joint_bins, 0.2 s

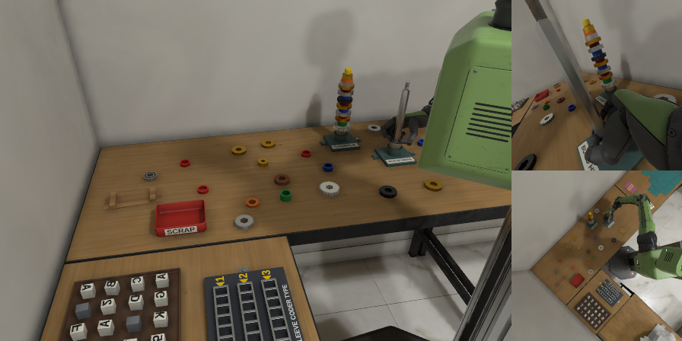R joints -48 69 62 65 111, 239 -481 54, 12 81 -57, 99 -15 1, 15, tips 18 25 106, 18 68 107, 6 44 76, -10 40 66. Torso joints 688. Base. Camera 94 696 704, 40 -72 -56, -88 -47 -2

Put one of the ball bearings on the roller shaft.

128 129 128 129 128 52 127 126 128 128 131 128 128 128 127 128 128 128 128 128 128 128
